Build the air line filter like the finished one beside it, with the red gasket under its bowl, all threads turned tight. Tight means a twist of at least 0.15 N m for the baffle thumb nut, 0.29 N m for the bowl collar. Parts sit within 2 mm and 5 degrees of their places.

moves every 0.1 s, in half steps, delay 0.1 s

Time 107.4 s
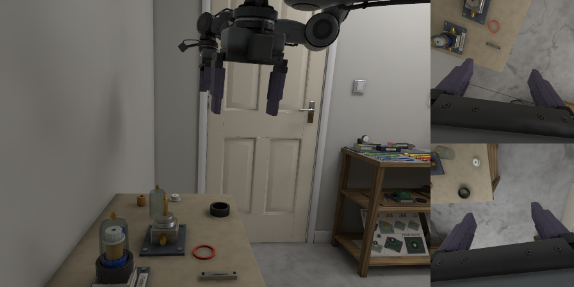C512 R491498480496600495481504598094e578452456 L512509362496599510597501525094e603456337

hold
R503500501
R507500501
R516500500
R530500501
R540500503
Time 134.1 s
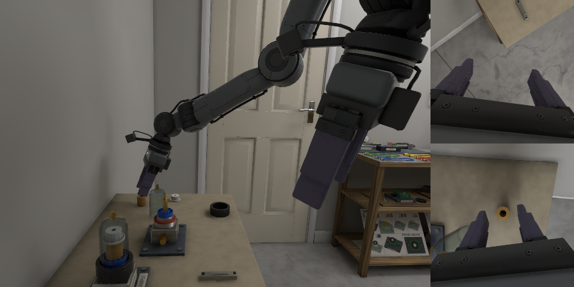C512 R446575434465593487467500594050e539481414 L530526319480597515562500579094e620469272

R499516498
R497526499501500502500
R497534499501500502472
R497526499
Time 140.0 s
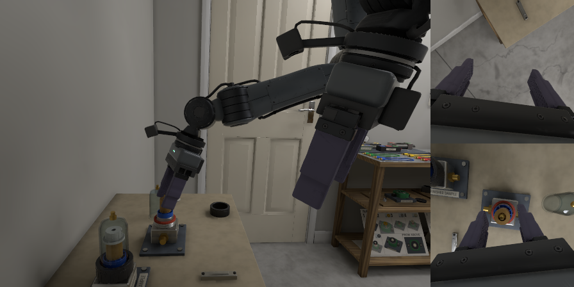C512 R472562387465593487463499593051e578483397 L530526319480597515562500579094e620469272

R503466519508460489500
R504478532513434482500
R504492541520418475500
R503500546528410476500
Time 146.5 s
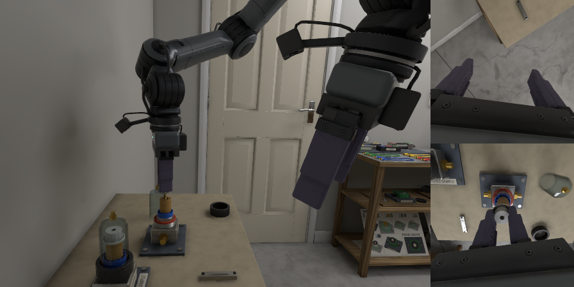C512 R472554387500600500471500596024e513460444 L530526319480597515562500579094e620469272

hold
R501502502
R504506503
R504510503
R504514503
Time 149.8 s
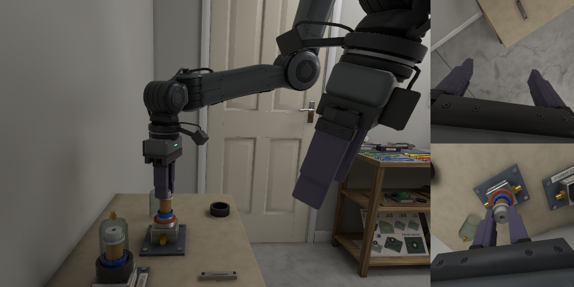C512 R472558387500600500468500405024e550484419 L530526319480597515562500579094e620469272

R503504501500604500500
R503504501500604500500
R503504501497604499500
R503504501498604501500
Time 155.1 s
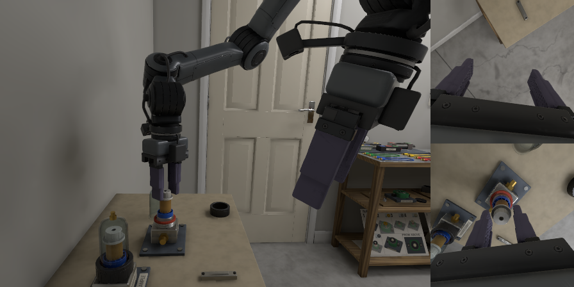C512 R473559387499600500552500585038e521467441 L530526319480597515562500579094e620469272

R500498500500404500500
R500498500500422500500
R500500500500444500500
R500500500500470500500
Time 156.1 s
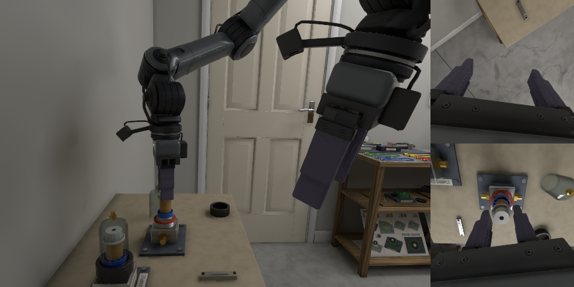C512 R473559387500600500471500596038e514461443 L530526319480597515562500579094e620469272

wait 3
R500500500500500500493
hold
R500500500500500500504
hold
hold
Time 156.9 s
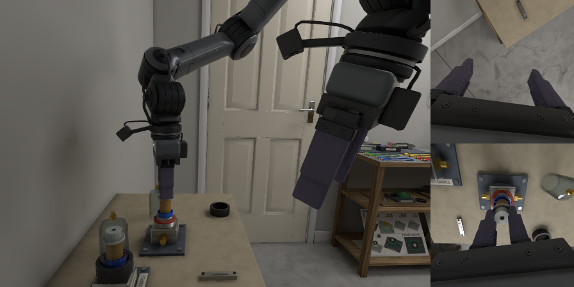C512 R473559387500600500471500596024e514461443 L530526319480597515562500579094e620469272

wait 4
R500500500500522500500
R500500500500548500500e519516497
R500500500500572500500
R500500500500592500500
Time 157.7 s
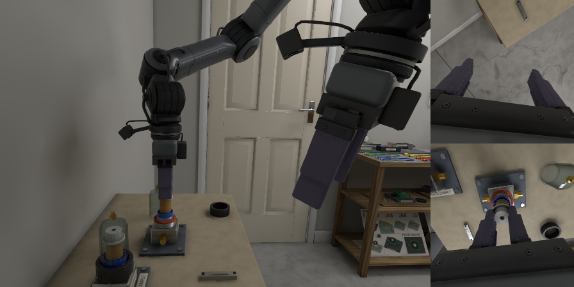C512 R473559387500600500496500600024e515462443 L530526319480597515562500579094e620469272

R498500501500600500500
R499500503500602500500
R499500503500602500500
R499500503500600500500
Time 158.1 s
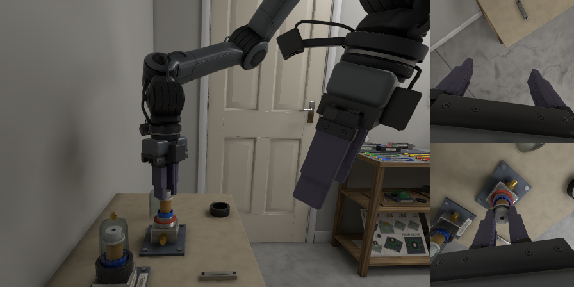C512 R473559387500600500566500575024e521468440 L530526319480597515562500579094e620469272

R499502503500600500500
R501502502500602500500e537528480
R502502504500602500500
R502502504500602500500
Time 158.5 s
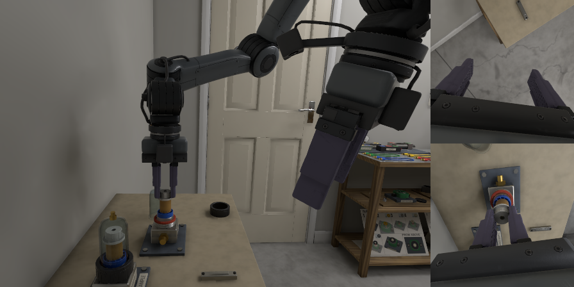C512 R473559387500600500600500506024e528473437 L530526319480597515562500579094e620469272

R502502504500602500500
R502502504500600500500
R502502504502600499500
R504502503501602497500
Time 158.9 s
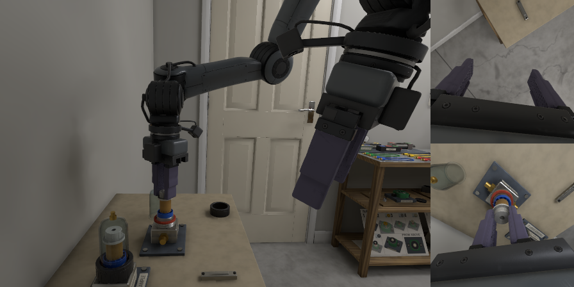C512 R472559387500600500575500434024e536478431 L530526319480597515562500579094e620469272

R504502503500602500500
R504502503500602500500
R504502503499602498500
R504502503499600498500
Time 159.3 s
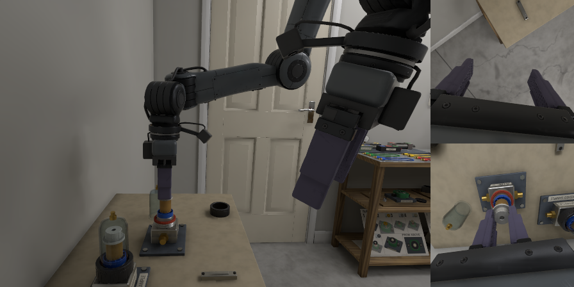C512 R472559387499600500506500400024e546482423 L530526319480597515562500579094e620469272

R504502500499600498500
R504502500499602498500
R504502500499602498500
R504502500500602500500
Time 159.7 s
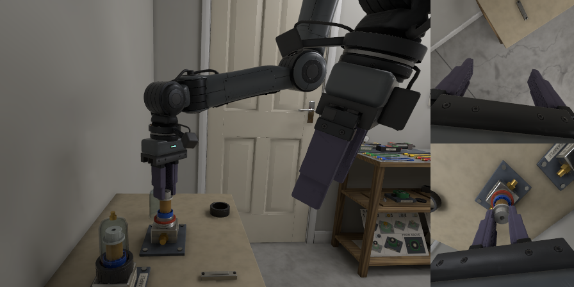C512 R472559387500600500434500425024e553484417 L530526319480597515562500579094e620469272

R504502500500600500500
R502502499500600500500
R502502499498602501500
R502502499498602501500
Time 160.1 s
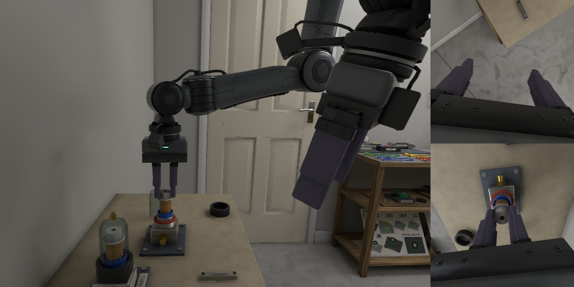C512 R473559387500600500400500494024e558485413 L530526319480597515562500579094e620469272

R502502499500600500500
R502502499500600500500
R502502499500602500500e499498482
R500502500500598500500
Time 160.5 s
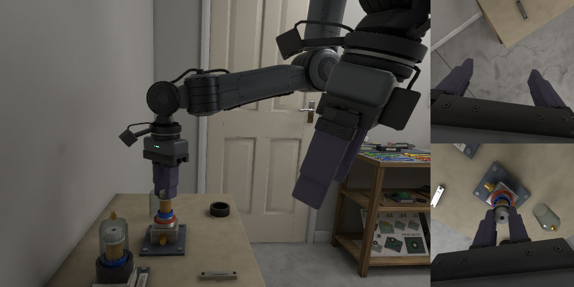C512 R473559387500600500432500573024e559485407 L530526319480597515562500579094e620469272

R500502500500580500500
R500502500500556500500
R500502500500530500500
hold
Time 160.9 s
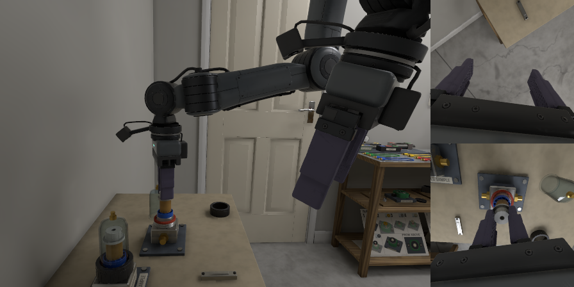C512 R473559387500600500471500596024e558484404 L530526319480597515562500579094e620469272

hold
R500502500500500500514
hold
R500502500500498500500
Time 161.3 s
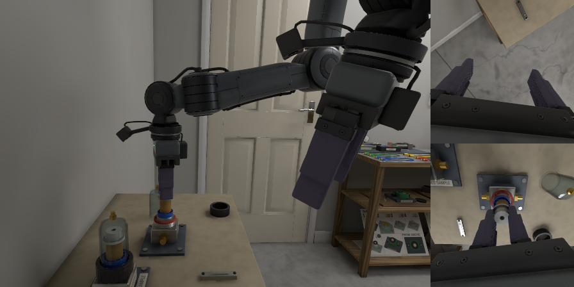C512 R473559387500600500472500596024e558484404 L530526319480597515562500579094e620469272

hold
hold
R497498499
R497498499500496500500
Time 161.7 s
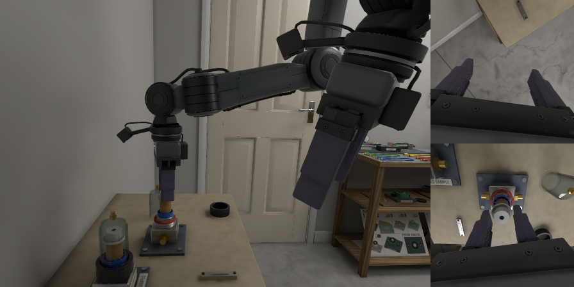C512 R473559387500600500471500596038e558484404 L530526319480597515562500579094e620469272

R498500501500478500500
R498500501500454500500
R500500500500428500500
R499500498498408501500
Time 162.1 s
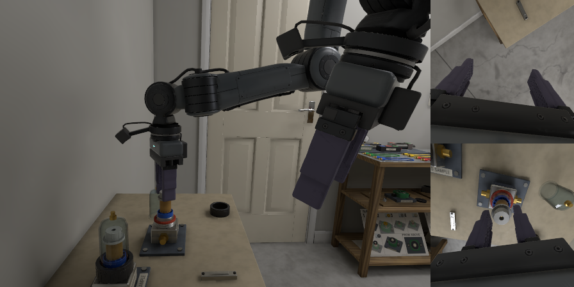C512 R473559388500600500448500585038e558485405 L530526319480597515562500579094e620469272

R500500500498400501500
R500498500500400500500
R500498500500400500500
R500500500500400500500e493500524
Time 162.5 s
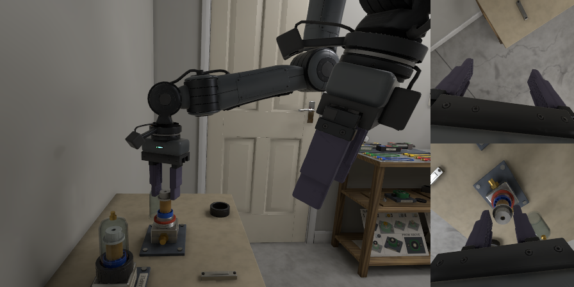C512 R473559387500600500403500525038e559485409 L530526319480597515562500579094e620469272

R500502500500400500500
R498500501498398501500
R499500498497400499500
R500500500499400498500
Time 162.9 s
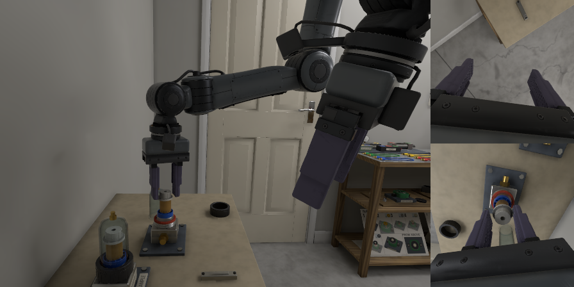C512 R473559387499600500414499449038e557485414 L530526319480597515562500579094e620469272

R500500500500400500500
R500500500500400500500e471494525
R500500500500400500500
R498500501500400500500
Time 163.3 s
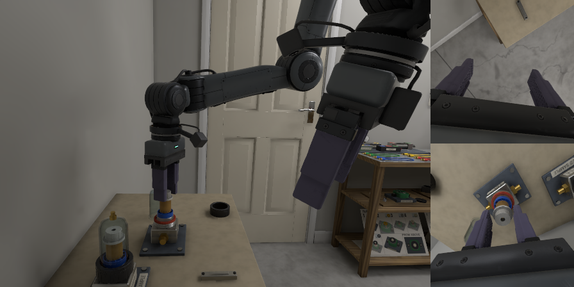C512 R473559387500600500475500403038e552484419 L530526319480597515562500579094e620469272

R502500499499400498500
R500500500499400498500
R497500499500400500500
R500500500500400500500
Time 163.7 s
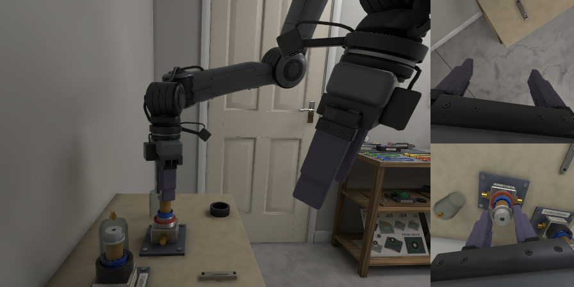C512 R473559387500600500559500419038e541480427 L530526319480597515562500579094e620469272

R502500499500400500500
R500500500500400500500
R498500501500400500500
R500500500499400498500
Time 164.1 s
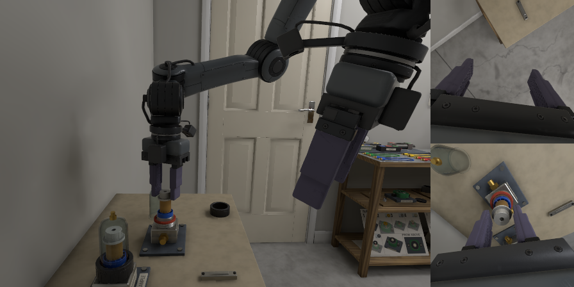C512 R473559387500600500597500475038e534477433 L530526319480597515562500579094e620469272

R500500500500400500500
R500500500500400500500
R500500500500400500500
R499498498500398500500
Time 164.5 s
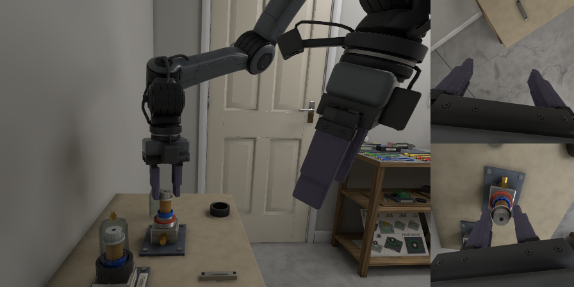C512 R473559387500600500586500550038e526471439 L530526319480597515562500579094e620469272

R500498500500398500500
R500500500500400500500
R500500500500400500500
R499500498500402500500
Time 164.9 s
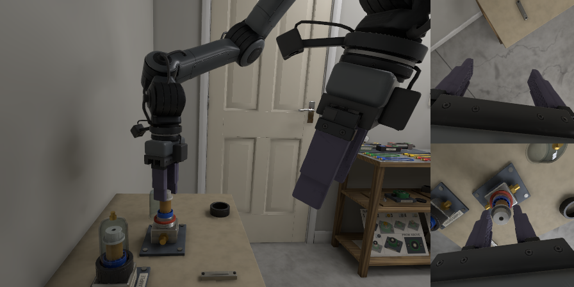C512 R473559387500600500516500599038e517464442 L530526319480597515562500579094e620469272

R500500500500420500500
R500500500500444500500
R500500500500470500500
hold
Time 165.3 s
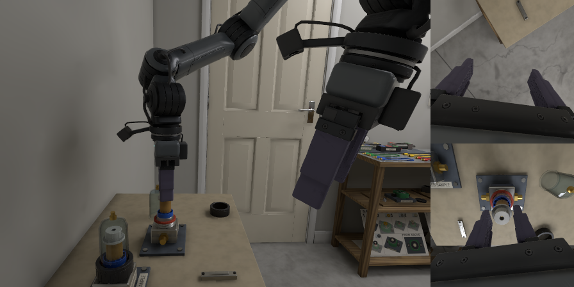C512 R473559387500600500472500596038e514461443 L530526319480597515562500579094e620469272

hold
R500500500500502500481
hold
hold
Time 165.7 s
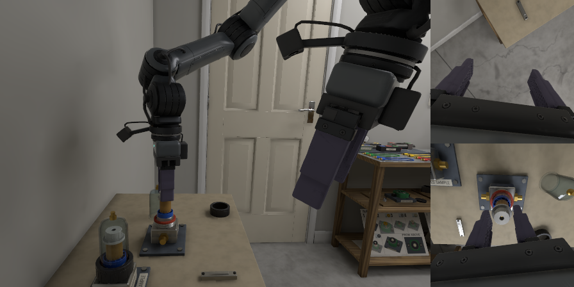C512 R473559387500600500471500596038e513461443 L530526319480597515562500579094e620469272

hold
hold
hold
hold
hold
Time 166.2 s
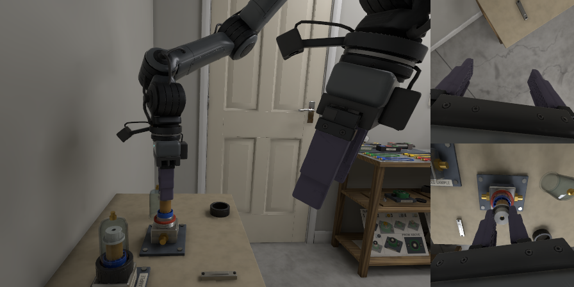C512 R473559387500600500471500596024e513461443 L530526319480597515562500579094e620469272

R500500500500500500493
hold
R500500500500500500504
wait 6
R500500500500522500500
R500500500500546500500
R500500500500572500500
R500500500500592500500e529526491
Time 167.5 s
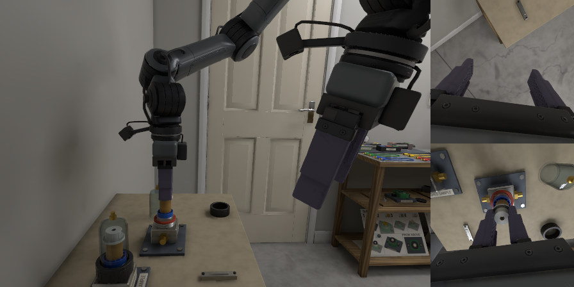C512 R473559387500600500495500600024e515462443 L530526319480597515562500579094e620469272

R498500501500600500500
R499500503500600500500
R499500503500600500500
R499500503500602500500
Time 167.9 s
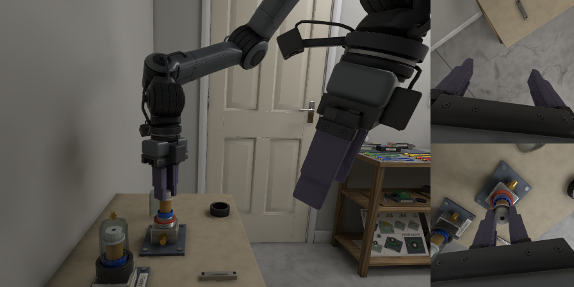C512 R473559387500600500566500575024e521467440 L530526319480597515562500579094e620469272

R499500503500602500500
R499500503500602500500
R502500504500602500500
R502500504500602500500
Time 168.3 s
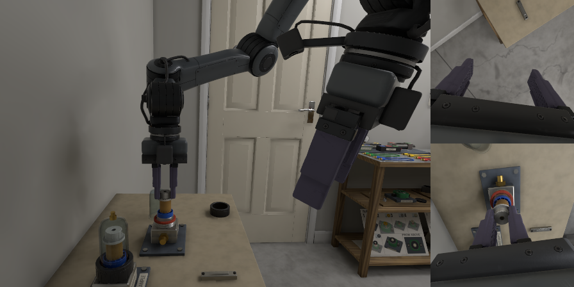C512 R473559387500600500600500506024e527472437 L530526319480597515562500579094e620469272

R502500504500600500500e544528471
R502500504500600500500
R502500504500602500500
R504500503500602500500
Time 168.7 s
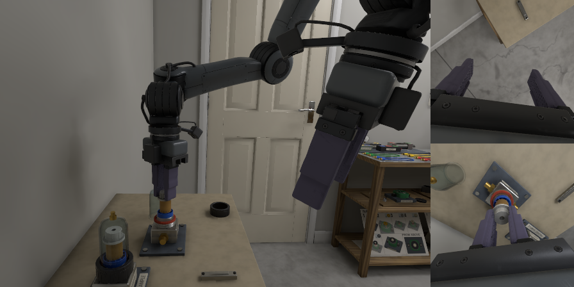C512 R472559387500600500575500434024e536478431 L530526319480597515562500579094e620469272

R504500503499600498500
R504500503499600498500
R504500503499602498500
R504500503499602498500
